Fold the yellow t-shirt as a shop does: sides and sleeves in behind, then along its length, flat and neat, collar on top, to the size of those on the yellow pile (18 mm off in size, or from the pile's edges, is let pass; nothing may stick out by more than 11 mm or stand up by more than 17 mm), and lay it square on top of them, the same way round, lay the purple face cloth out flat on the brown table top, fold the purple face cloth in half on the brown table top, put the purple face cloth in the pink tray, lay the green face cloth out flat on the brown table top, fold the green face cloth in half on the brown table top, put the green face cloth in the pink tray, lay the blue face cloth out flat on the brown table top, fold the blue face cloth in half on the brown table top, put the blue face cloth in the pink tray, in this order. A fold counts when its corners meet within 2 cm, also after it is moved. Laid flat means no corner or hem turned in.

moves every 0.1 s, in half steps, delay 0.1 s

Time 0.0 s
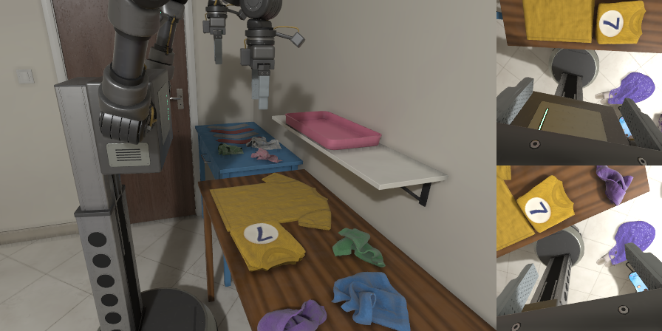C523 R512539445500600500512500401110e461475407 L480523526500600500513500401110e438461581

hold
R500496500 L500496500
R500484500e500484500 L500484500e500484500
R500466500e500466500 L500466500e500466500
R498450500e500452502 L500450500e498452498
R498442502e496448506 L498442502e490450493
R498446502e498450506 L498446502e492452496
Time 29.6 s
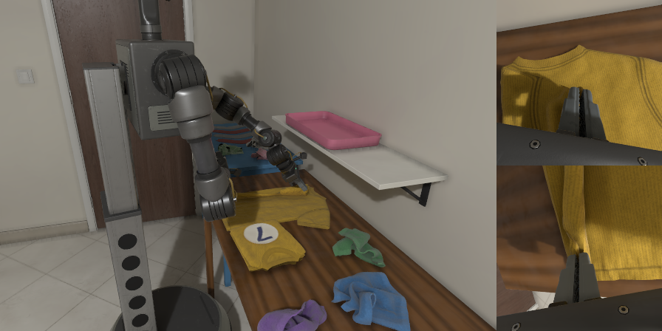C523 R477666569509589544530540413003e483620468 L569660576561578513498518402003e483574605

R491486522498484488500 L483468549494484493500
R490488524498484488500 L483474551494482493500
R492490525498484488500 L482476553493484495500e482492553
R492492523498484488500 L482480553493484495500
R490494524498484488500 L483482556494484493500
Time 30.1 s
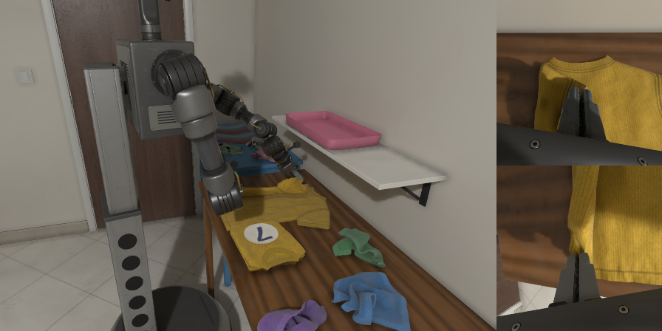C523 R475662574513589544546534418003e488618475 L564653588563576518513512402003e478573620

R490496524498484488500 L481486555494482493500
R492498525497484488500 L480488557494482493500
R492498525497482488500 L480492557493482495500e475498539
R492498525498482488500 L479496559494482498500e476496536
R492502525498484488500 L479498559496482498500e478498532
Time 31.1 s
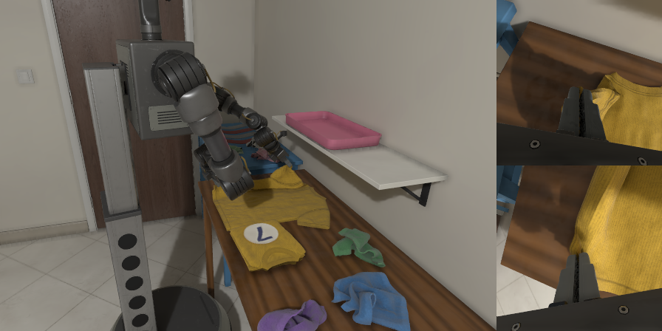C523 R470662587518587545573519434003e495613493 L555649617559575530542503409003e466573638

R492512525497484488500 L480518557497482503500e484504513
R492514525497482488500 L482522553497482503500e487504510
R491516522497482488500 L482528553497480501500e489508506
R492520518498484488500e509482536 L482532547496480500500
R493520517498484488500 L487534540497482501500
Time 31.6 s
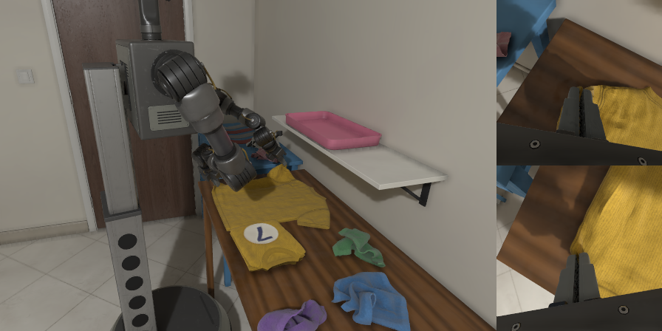C523 R468666593521586546583509445003e496609501 L550654631552577537556501417003e462575641

R496522516499484491500 L491536531497484503500
R496520509499488493500 L492536518497488503500
R498518504499492493500 L495532513497490501500
R497512501500494496500 L498524506
R499508502500496496500 L499518502500496500500
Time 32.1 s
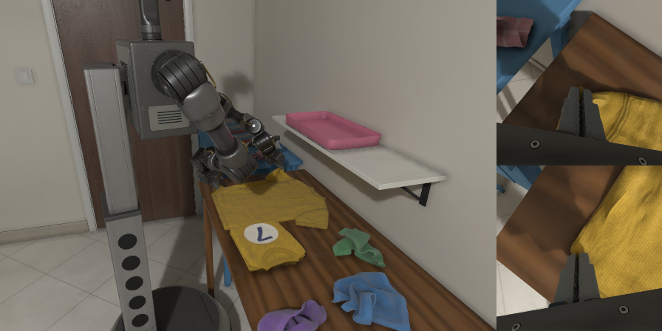C523 R467671596523585548590501456003e497605508 L547663638546579541567500425003e462579637

hold
R500502500500498500500 L499504502500498500500
hold
hold
hold
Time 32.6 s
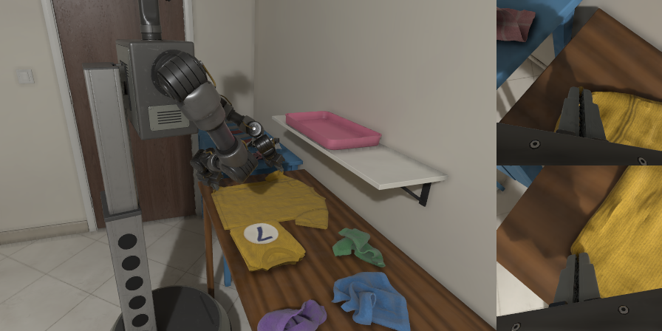C523 R467672596522585548590500457003e498605509 L547665639545579542568500426003e462580636

R500500500500500500531
L500498500
hold
hold
hold
hold
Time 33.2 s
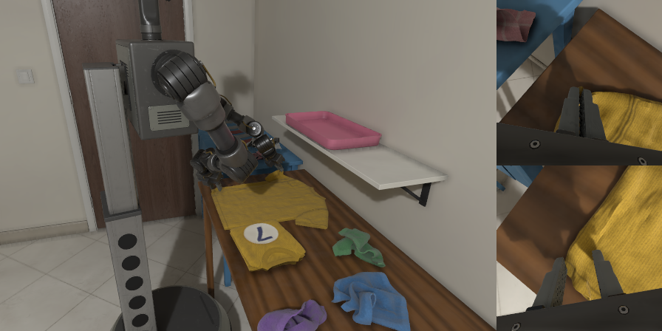C523 R467672596522585548590501457034e498605509 L547665639545579542568500426003e462580636

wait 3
R500496500
R498494499
R498490499
R498488499
R497486501
R495486502
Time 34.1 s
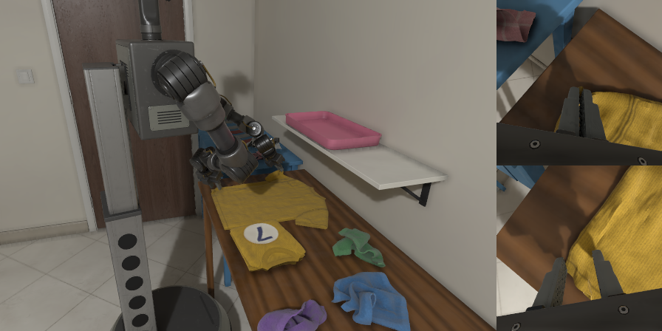C523 R467670596522585548590501457034e498605508 L547665639545579542568500426003e462580636

R492486503
R492488503
R492490503
R493492501
R496494500
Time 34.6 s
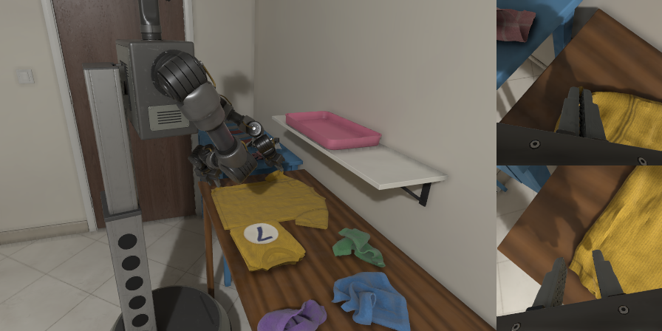C523 R465667597522585548590500457034e497606509 L547665639545579542568500426003e462580636

hold
hold
hold
R495506502500496496493
R492512503501490494500
R490518504501486492500
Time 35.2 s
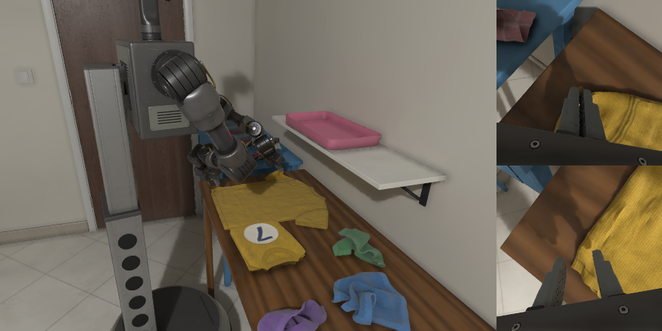C523 R464667597523585548591500458034e497605509 L547665639545579542568500426003e462580636

R490520504502486490500
R490520504502486490500
R492516503501488492500
R496510500502492496500
hold
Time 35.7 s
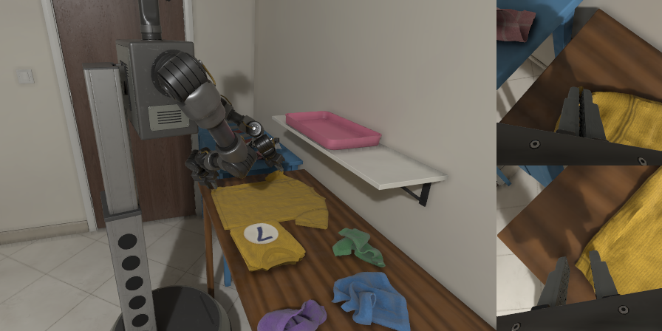C523 R462672598524582552595493468027e497602514 L547665639545579542568500426003e462580636

R501500498
hold
hold
R499502502
R500506504
R502508505
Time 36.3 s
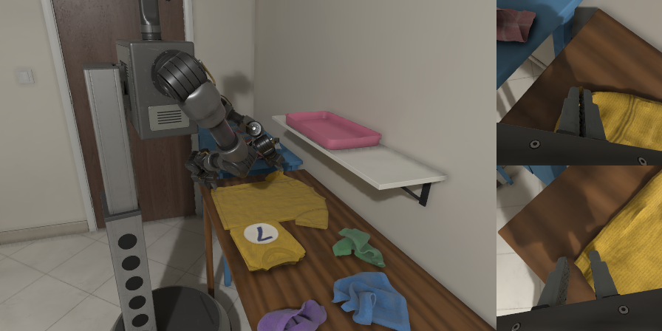C523 R462672598523582553595493470027e497602514 L547665639545579542568500426003e462580636

R503508503
R501506503
hold
R501506503
hold
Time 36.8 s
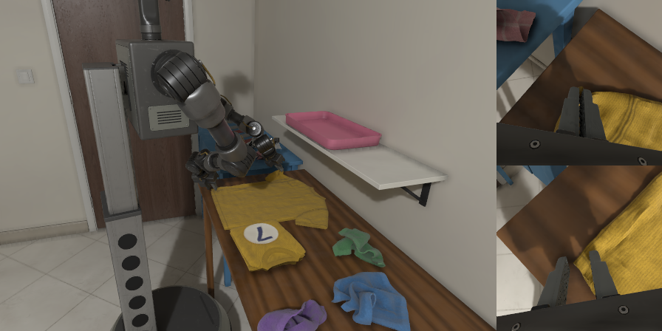C523 R462673599523582553595493470027e497602514 L547665638545579542568500426003e462580636

R501504503
hold
L500500500
hold
R502504501
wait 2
R502504501500500500497
hold
R504504502
R504504500498500499497
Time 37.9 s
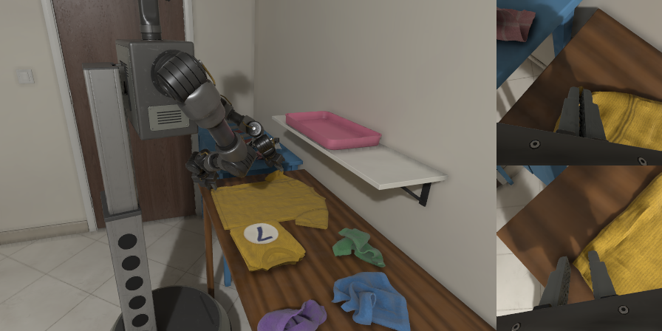C523 R462673599523582553595493470024e497602514 L547665638545579542568500426003e462580636

R504504500
R504504500500500500497
hold
R504504500500500500497
hold
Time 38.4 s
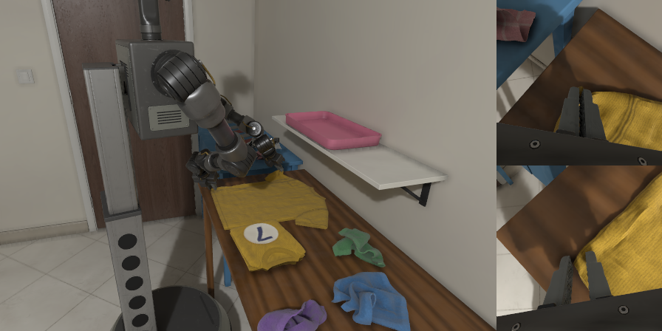C523 R463673599523582553595493470015e497602514 L547665638545579542568500426003e462580636

R504506500500500500497
hold
R503506499500500500497
hold
R500506500500500500497
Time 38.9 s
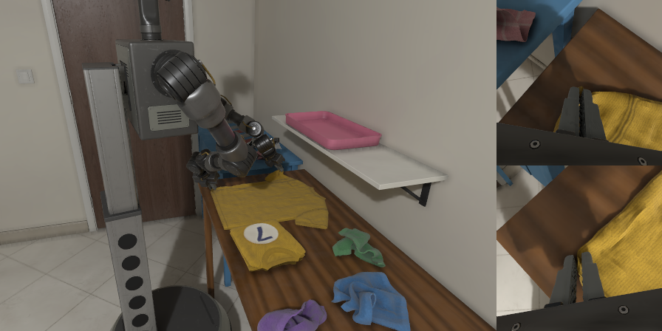C523 R463673599523581553595493470009e497602514 L547665638545579542568500426003e462580636

hold
hold
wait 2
R500504500499500502497 L500496500
R501500498498502504500 L500492500500502500500
R501494498499504506500 L501484498502504501500
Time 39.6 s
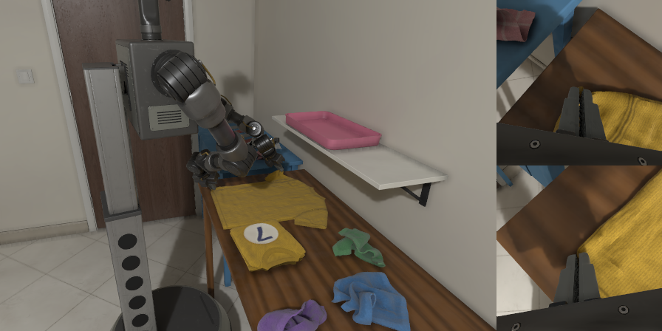C523 R463673599523581553595493470003e498602514 L547665638545579542568500426003e462580636

R502486496501506507500 L502478494503508499500
R501480494502510510500 L504472486503510499500
R502478490504512510504 L506470481503512499500
R503478488503514512500 L508470475503512499500
R504476484505514515500 L511472470504514500500e508482508
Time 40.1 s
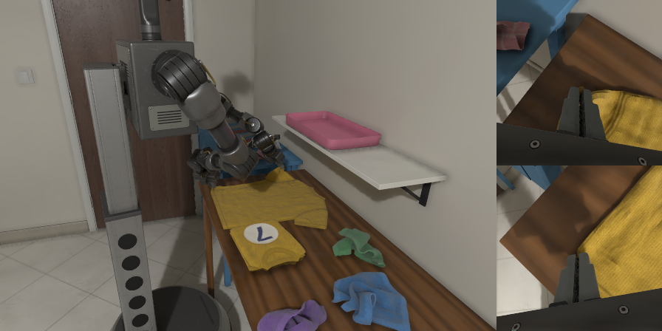C523 R463670598521582553593499464003e499604510 L548659636549578540562501422003e461578639

R506478481505516515500 L512476462505516498500e512482503
R507480479506516516500 L512478457505518498500
R506484476506518516500 L513482453504518500500
R506486476506518518500 L515484454504518500500
R506488476504516517500 L516488452504518500500
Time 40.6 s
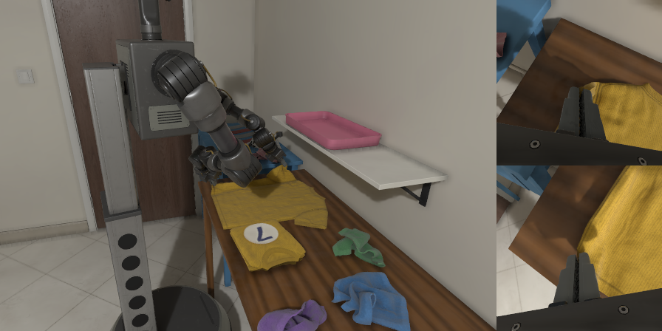C523 R465664593517582554587513452003e501607502 L551653627555576536551504414003e463574640

R506488476505516515500 L515490454505516498500
R506490476505516515500 L514494452505516498500
R506492475505516515500 L514496452505516498500e520492484
R506494476505516515500 L516498452503518499500
R506496476505516515500 L517498451504518500500
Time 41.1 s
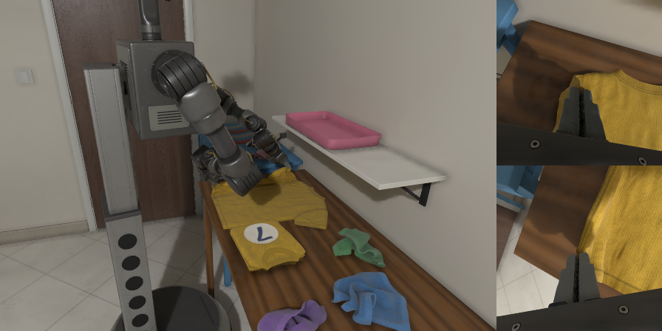C523 R466662587514583555576526441003e501610492 L554651615560574531538507408003e467573637

R506498476505516515500e504506465 L514504452506516502500
R506498476505516515500e506504466 L514504452509512504500
R508498477505516515500 L515504454511512505500
R506500476505516515500 L515506454513512505500
R506502476505516515500 L512510455512512507500
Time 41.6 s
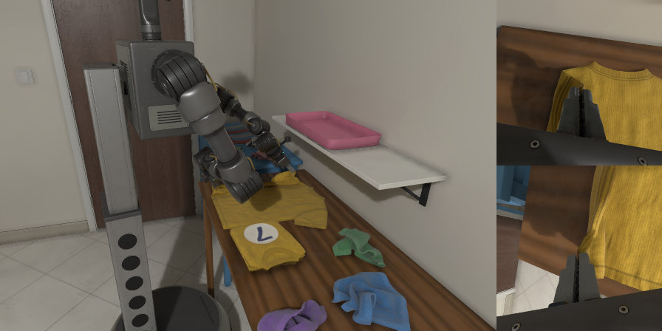C523 R468661581511582556563538432003e502612484 L558652603562573527526513404003e473573629

R505504478505516515500 L512512455510510507500
R505506478505514515500 L512514455510510507500
R505506478505514515500 L512516455513510505500e525500446
R508508477505516515500 L512518457513512505500
R505510478505516515500 L514518458512510507500
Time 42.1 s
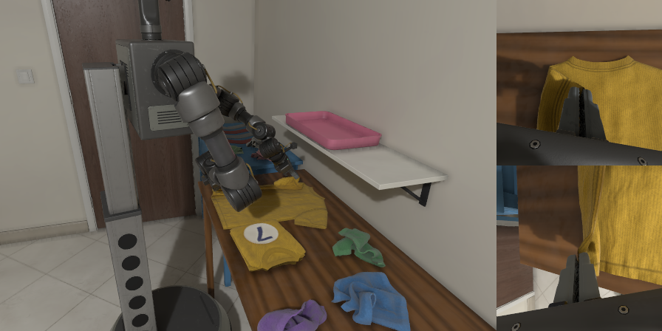C523 R469662576507581558548548427003e500614474 L562655592561574529516524404003e479574617

R505512478505516515500 L513522460510510507500
R503514482505514513500 L512524462510510507500
R505516483505514513500 L510528467513512505500
R504518484505514513500e496504474 L510530467510512507500
R504518486503514512500e494504478 L506532475510510507500
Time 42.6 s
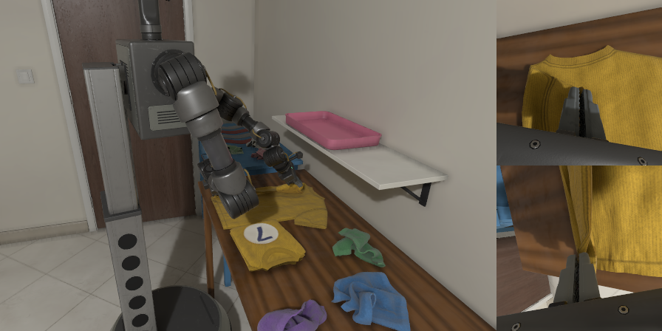C523 R471665571505580560532556424003e498615466 L565661583560574531505534406003e483576603

R502518490503512512500e493502482 L506530481508508506500
R501518494502510510500 L504528486507506503500
R500518496503508508500 L502524490506506502500
R499514497502506505500 L500518496504504502500
R500508500500504504500 L500512500504502502500
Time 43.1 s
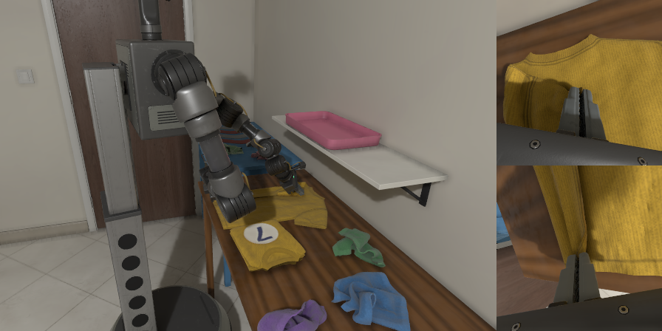C523 R471670568504578562519560423003e496616462 L566668578559574532497541409003e483579590

R500504500 L501508498502502501500
hold
hold
hold
L499498502
hold
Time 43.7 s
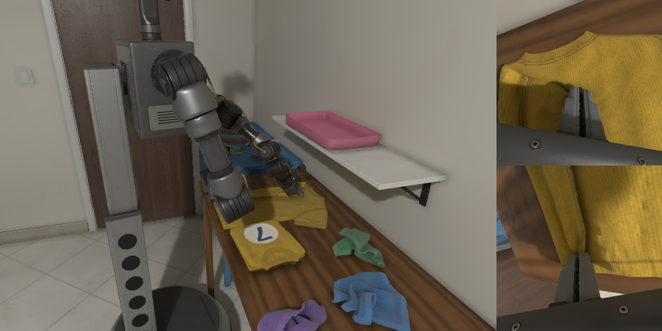C523 R471671568503578562517561423003e495616462 L566670578559574532496542409003e482580588

hold
hold
hold
R500498500500500500521 L500500500500500500521
R500496500
R500494500 L500498500
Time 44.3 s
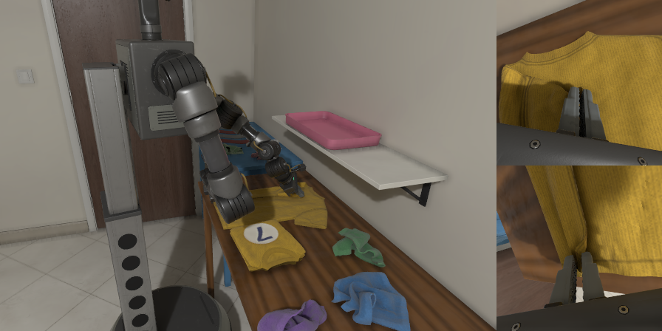C523 R471671568503578562517561423016e495616462 L566670578559574532496542409003e482580588

hold
R502496496 L500498496
R502498490 L498498490
R504500484 L496498483
R507500479 L494500478
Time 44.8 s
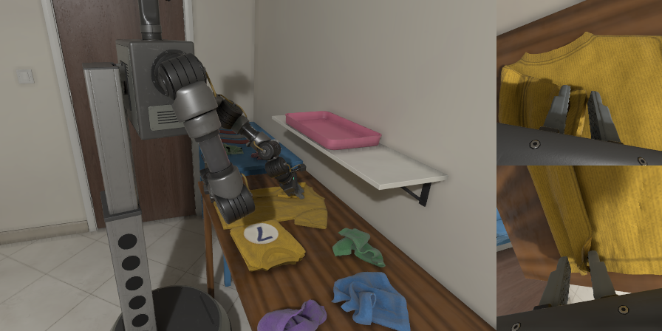C523 R472670567503578562517561423024e496616461 L566669577559574532496542409024e482580588

R508500475 L494500473
R507500473 L494500473
R508498475 L494496473
R508492475e514492478 L493494475
R508484475 L493486480
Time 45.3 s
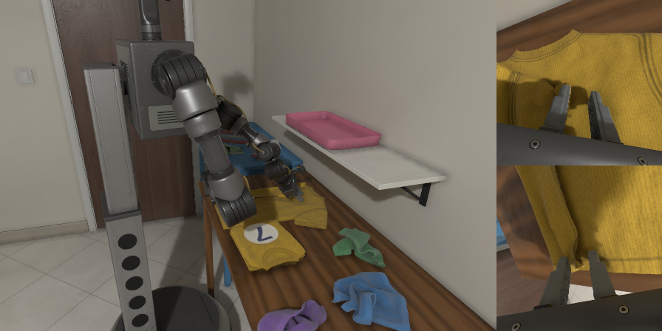C523 R473670561503578562517561423024e497615455 L565669570559574532496542409024e482580585

R508476477 L496478483e510486507
R508470477 L495470487e511480515
R507468479 L493466491
R504478484 L495476496
L498490499
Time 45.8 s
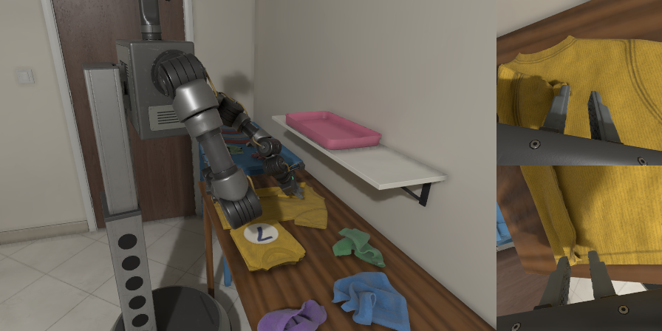C523 R475663555503578562517561423024e500612449 L563663567559574532496542409024e484577588

hold
hold
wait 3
L498502499
hold
hold
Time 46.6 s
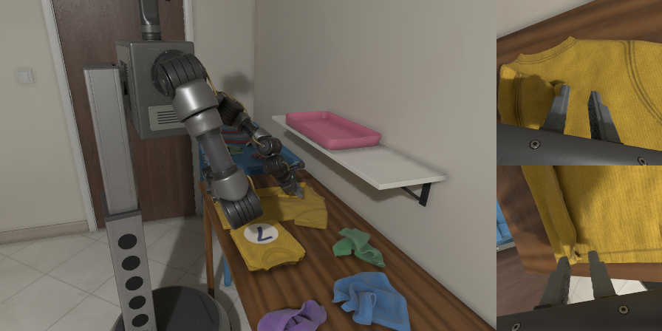C523 R475663555503578562517561423024e501612448 L563662567559574532496542409024e484577589

hold
R506494492499502497500 L492494503497500501500
R513488479495504496500 L483488508495500502500
R522478464490506493500 L470480514491500501500
R530472454487508490500e516488478 L461474516488498502500
R541464444482510486500e519484476 L449468522483498504500
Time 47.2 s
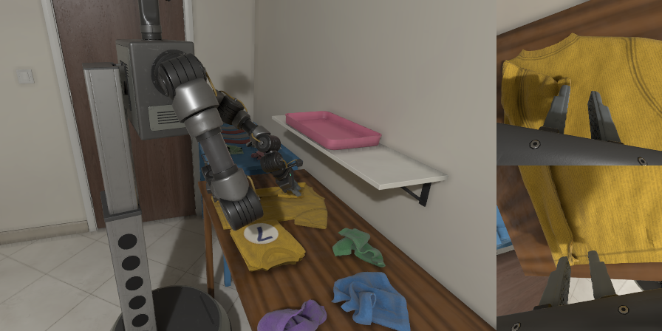C523 R478660551507580560517558420024e501611446 L560660568558576530496539408024e484577595

R548464438480512485500e525482482 L444464524481500503500
R538472451486510487500e535482500 L455472520486500503500
R526484470491506492500e547480522 L469484513490500502500
R515490485493504495500e567474552 L481492509493500501500
R516492487495504496500e588460579 L483494508
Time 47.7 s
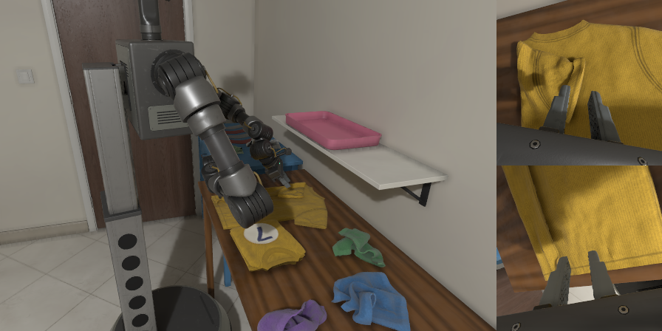C523 R486653539519585548515546413024e509607443 L549653572557580520496528404024e479576614

R508494491494504498500e609440618 L483494508496498500500
R515494485493504495500e620414648 L482492507495498502500
R522494479492504494500e601404641 L481492509493500501500
R525492476492504494500e572412607 L481490509
R535492465488506493500e547436544 L465490516493500501500
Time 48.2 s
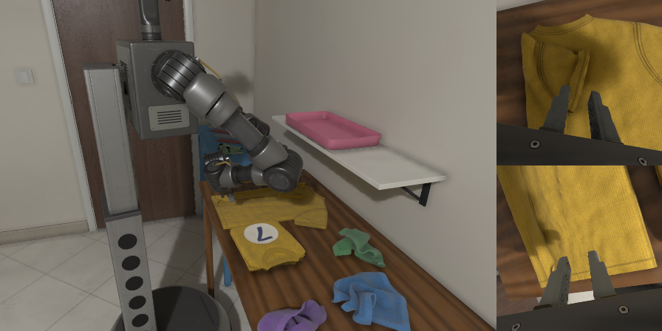C523 R491651535523587544515541410024e533590471 L544652574556581517496523403024e476577620

R552488448483510489500e534458477 L442486523488502503500e463498561
R568488438481510488500e513488408 L424484535487504505500e449496578
R576490439483508489500e486516364 L419484537490508504500e445492579
R579494442482506490500e461536351 L418488539492508503500e442494575
R585494447485506489500e449536370 L419490537492508503500e439490572
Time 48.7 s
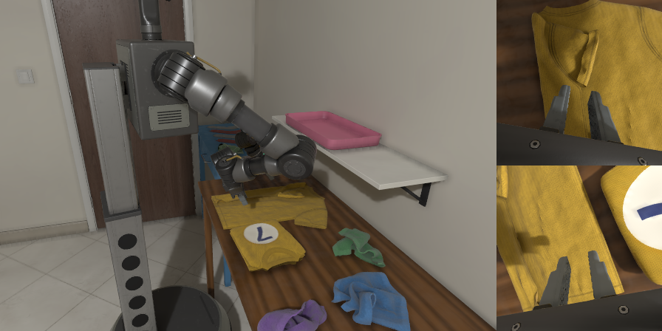C523 R504649523533589531512528405024e539582462 L530648581554584508493514401024e466577635

R592496452485506489500e451532405 L420492540491508505500e435488570
R594496457485504489500 L422492541491508505500e430486568
R595498464485504489500e454530454 L421494543492508503500e424486566
R597498467485506489500e446536458 L422494541492508503500
R598500470487506490500e440542468 L425496540492506503500
